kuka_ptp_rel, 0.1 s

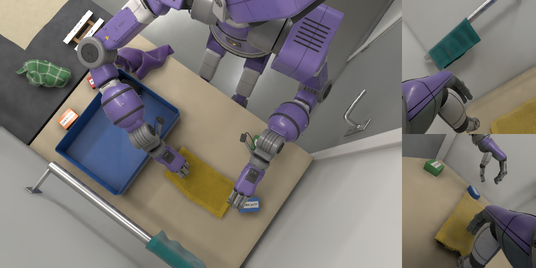R joints 78 36 -86 94 80 -37 -32, 464 -6 35, 11 8 -99, 17 98 10, 55, tips 15 12 124, 21 82 126, 4 82 125, -12 82 122. L joints 8 23 -2 129 5 -47 19, 477 221 133, 54 -2 -84, -84 3 -54, 40, tips 15 -19 124, 21 -74 126, 4 -75 125, -12 -74 121. Torso joints 483. Base. Camera 498 108 1302, -13 -7 -99, -44 90 0

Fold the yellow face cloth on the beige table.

R: PTP_REL {A1 -0.26, A2 -0.25, A3 -0.09, A4 -0.41, A5 0.01, A6 0.06, A7 -0.15}
R: GRIP(45.9)
R: SET_thumb({thumb_x 0.5, thumb_y 4.6, thumb_z -0.5})
R: SET_index({index_x 0.0, index_y -1.2, index_z -0.5})
L: GRIP(40.2)
